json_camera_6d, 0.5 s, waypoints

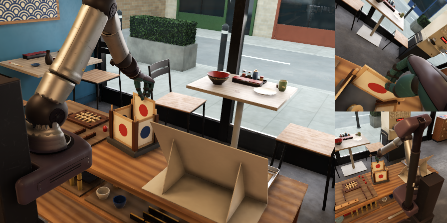R -110 -66 1458, 2 90 42, 69 -32 65, 0, tips 15 40 125, 24 55 125, 7 55 126, -10 42 56, -22 42 51. Base. Camera 1580, 5 -92 -39
{"arm": {"position": [-0.110, -0.066, 1.458], "rotation": [-0.724, -0.279, 0.631, 0.690, -0.322, 0.649], "gripper": 0.000, "thumb": [0.015, 0.040, 0.125], "index": [0.024, 0.055, 0.125], "middle": [0.007, 0.055, 0.126], "ring": [-0.010, 0.042, 0.056], "little": [-0.022, 0.042, 0.051]}, "base": [0.000, 0.000, 0.000]}

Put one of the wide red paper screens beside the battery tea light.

{"arm": {"position": [-0.113, -0.006, 1.483], "rotation": [-0.724, -0.280, 0.631, 0.690, -0.328, 0.645], "gripper": 0.000, "thumb": [0.016, 0.045, 0.123], "index": [0.023, 0.053, 0.124], "middle": [0.006, 0.052, 0.124], "ring": [-0.010, 0.043, 0.056], "little": [-0.022, 0.042, 0.051]}, "base": [0.000, 0.000, 0.000]}
